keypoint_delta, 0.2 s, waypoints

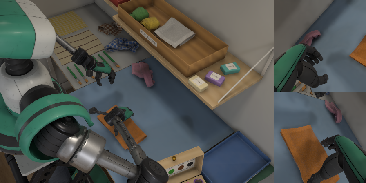R -69 1035 719, -1 100 -1, 28 1 96, 96, tips 15 -12 123, 21 106 124, 4 106 125, -13 106 122, -27 101 104. L -153 986 938, 0 100 -1, -94 -1 -35, 40, tips 15 -19 124, 21 -75 125, 4 -75 125, -12 -75 121, -28 -78 109. Base. Camera 1092, 1 75 67, 100 -1 0

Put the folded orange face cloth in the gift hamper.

R500499500533503500468499509t500499500i500500500m500500500r500499500l499503498 L500500500500500501500500499t499501500i500500500m500499500r500499500l500499500 B500500500
